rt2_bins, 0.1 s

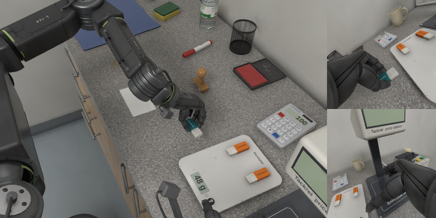R 415 -355 194, 60 50 -63, 69 -72 7, 81, tips 13 -10 103, 18 89 104, 3 90 105, -11 90 102, -24 88 86. L 518 -65 62, 8 -20 -98, -100 3 -9, 17, tips 13 -19 105, 18 -50 105, 4 -49 106, -11 -48 102, -23 -44 92. Camera 198 -517 725, 30 60 -74, 89 -45 0

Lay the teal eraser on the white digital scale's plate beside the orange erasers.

0 128 128 128 128 128 128 0 128 128 128 128 128 128 128 128 128 128 128 128 128 128 128 129 110 127 128 128 119 248 128 128 128 128 128 128 128 129 128 128 128 128 128 128 128
